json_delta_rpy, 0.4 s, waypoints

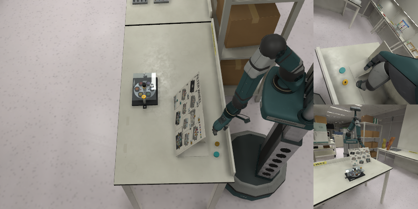R 314 268 1091, -8 -8 -99, 71 70 -12, 25, tips 15 19 125, 15 74 126, 6 44 74. Base. Camera 341 1030 2565, 21 -48 -85, -95 -31 -6

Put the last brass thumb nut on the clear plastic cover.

{"arm": {"position": {"x": -1.7, "y": -7.4, "z": -167.4}, "rotation": {"roll": 4.7, "pitch": -4.6, "yaw": -0.9}, "thumb": {"thumb_x": 0.2, "thumb_y": 0.7, "thumb_z": 0.0}, "middle": {"middle_x": 0.0, "middle_y": 0.0, "middle_z": 0.1}}}
